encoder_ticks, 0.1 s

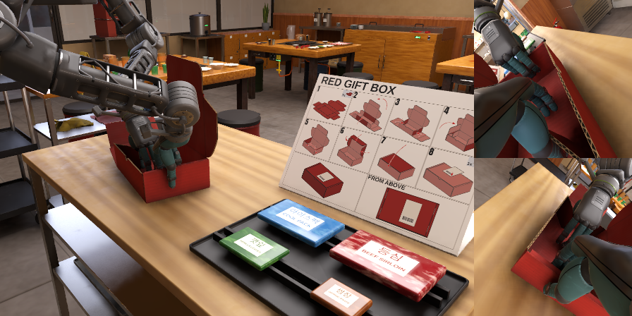R joints -38 47 5 109 77 -72 -109, 220 -363 861, 9 -6 -99, -28 96 -8, 4, tips 17 38 124, 23 57 122, 6 56 121, -10 44 55. L joints 34 -1 -111 89 -1 -55 49, 172 -210 838, 11 3 -99, -35 94 -1, 55, tips 15 -12 124, 25 -82 125, 6 -82 125, -10 -41 66. Torso joints 530. Base. Camera 156 -1242 1262, 23 90 -37, 97 -25 -1
1611,2579,2109,3288,2919,1231,813,4,17,38,124,23,57,122,6,56,121,-10,44,55,2435,2042,786,3063,2041,1426,2608,55,15,-12,124,25,-82,125,6,-82,125,-10,-41,66,530,0,0,2048

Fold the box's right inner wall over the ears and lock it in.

1619,2579,2120,3263,2977,1203,785,0,19,72,107,21,49,120,5,51,119,-10,43,56,2431,2037,781,3047,2043,1426,2606,59,16,-14,124,27,-97,125,6,-82,125,-10,-41,66,529,0,0,2048
